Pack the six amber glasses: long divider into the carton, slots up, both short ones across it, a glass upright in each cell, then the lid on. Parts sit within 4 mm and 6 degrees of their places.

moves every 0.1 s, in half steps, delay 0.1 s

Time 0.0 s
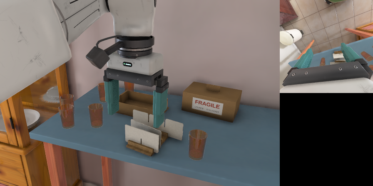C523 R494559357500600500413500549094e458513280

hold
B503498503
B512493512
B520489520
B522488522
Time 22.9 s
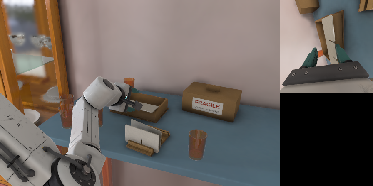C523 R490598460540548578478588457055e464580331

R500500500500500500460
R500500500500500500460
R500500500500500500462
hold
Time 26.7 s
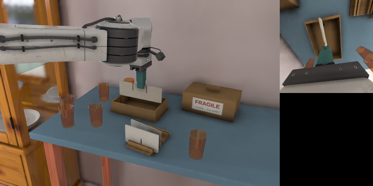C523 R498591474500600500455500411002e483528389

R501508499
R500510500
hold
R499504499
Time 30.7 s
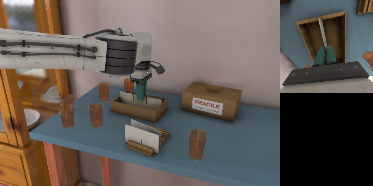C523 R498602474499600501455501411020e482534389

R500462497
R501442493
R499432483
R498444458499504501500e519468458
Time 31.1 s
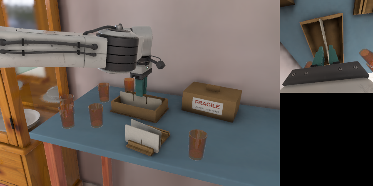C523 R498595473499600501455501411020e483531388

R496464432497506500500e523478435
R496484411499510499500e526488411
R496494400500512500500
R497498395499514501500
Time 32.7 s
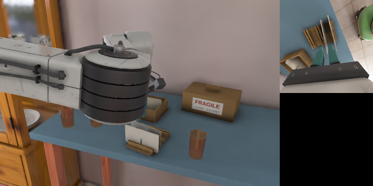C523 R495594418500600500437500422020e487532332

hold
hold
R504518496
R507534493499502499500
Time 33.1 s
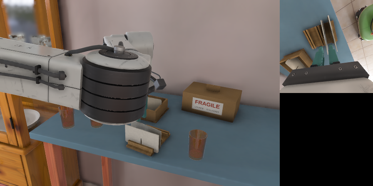C523 R496595418500600500437500422020e487533332

R505540494
R503534497500500500500
R500520497
R500506500
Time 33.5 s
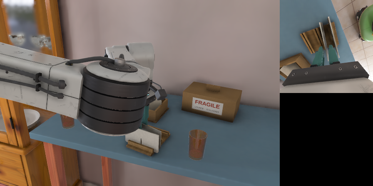C523 R497602417500600500437500423020e486536332

hold
hold
R500500500500500500480
hold
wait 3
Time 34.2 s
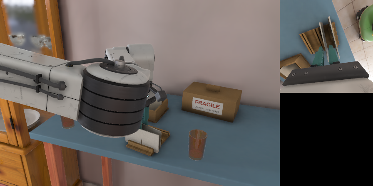C523 R497602417500600500437500423011e486537332

hold
hold
hold
R500496500
R499480501e503482500
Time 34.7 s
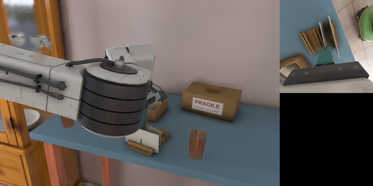C523 R497602417500600500437500423002e486537332

R500462506
R504442522500502500500
R507434541500508500500
R509444562500526500500
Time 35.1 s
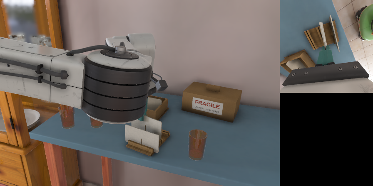C523 R497591422500600500435500424002e488530336

R510462576500546500500e511480574
R512478580500558500500e509486580
R511486577500562500500e504490576
R510490576500562500500
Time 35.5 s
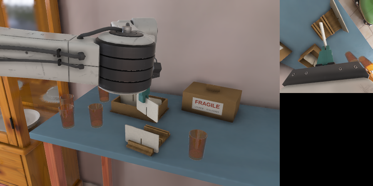C523 R500586438499600500411499454002e490527353

R511488574501562499500
R511490574501564499500
R511490574501564499500
R510490576500562500500e486490579
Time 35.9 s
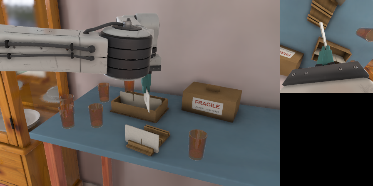C523 R502584454500600500400500499002e488527369

R511490574500562500500
R511490574501558499500
R510494570501550499500
R507500558501532499500
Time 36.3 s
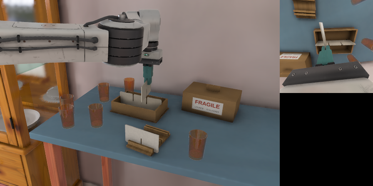C523 R504582469499600500408500539002e484526386

R507506541500514500500
R504510522500504500500
R500510508
R500508500
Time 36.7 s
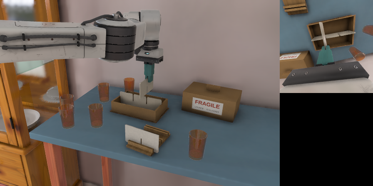C523 R505584475500600500411500546002e481526393

hold
R500502500
hold
hold
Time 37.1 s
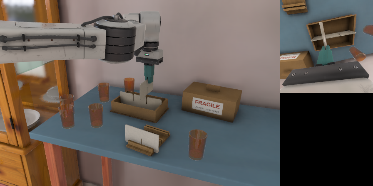C523 R505585475500600500411500545002e481527393

hold
R500512497
R500526497e500510497
R500540500e497518497
R500546500e497520500
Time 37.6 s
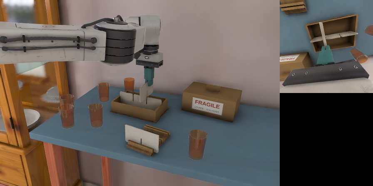C523 R505590475500600500411500545002e481529393

R500554500
R500554500
R500548500
R500540500
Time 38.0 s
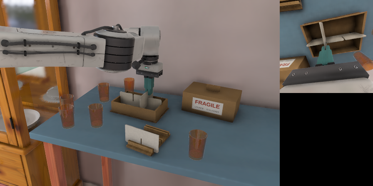C523 R505599475499600500411500545002e480533393

R500532500
R499524499
R499514499
hold
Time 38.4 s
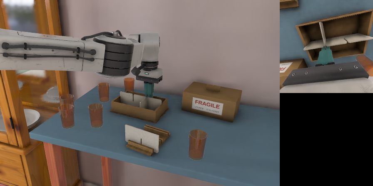C523 R505603475500600500411500545002e479536394

hold
R499506499500500500522
R499502499
R499500499
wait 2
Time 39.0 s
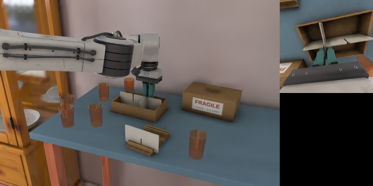C523 R505604475500600500411500545018e479537394

R500494500
R500480500
R501460499e507474495
R501438496e511460491
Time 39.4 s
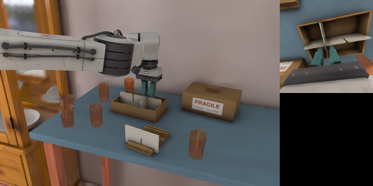C523 R505601475500600500411500545024e479536394

R499428489500498500500
R492444466500490500500
R488468444500478500500
R487488424500458500500
